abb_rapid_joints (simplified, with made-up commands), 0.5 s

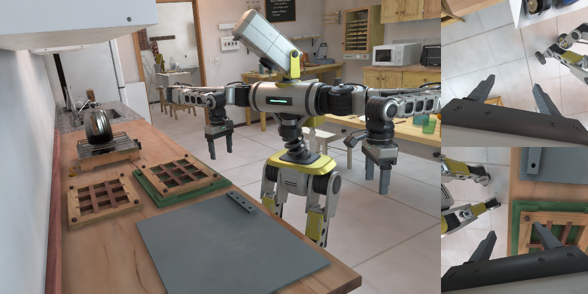R joints 100 51 -93 137 98 -89 -1, 293 -156 126, 0 0 -100, 100 -7 0, 80. L joints 80 102 -74 126 -85 94 -25, 280 417 132, 0 0 -100, -76 -65 0, 80. Torso joints 453. Base. Camera 1136 668 544, -68 -66 -32, -67 73 -10
T_ROB_R: MoveAbsJ [99.9,51.0,-93.4,136.5,97.5,-88.5,-0.7], v10, fine, tool0;
T_ROB_R: g_MoveTo 79.7;
T_ROB_L: MoveAbsJ [80.3,101.6,-74.2,125.5,-84.6,93.9,-25.2], v10, fine, tool0;
T_ROB_L: g_MoveTo 79.8;
Set_torso [453.1];
Set_base [0.0,0.0,0.0];

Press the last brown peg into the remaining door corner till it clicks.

T_ROB_R: MoveAbsJ [104.0,50.3,-91.6,135.8,103.2,-90.5,-0.4], v60, fine, tool0;
T_ROB_L: MoveAbsJ [80.2,101.6,-74.3,125.5,-84.7,93.8,-25.3], v10, fine, tool0;
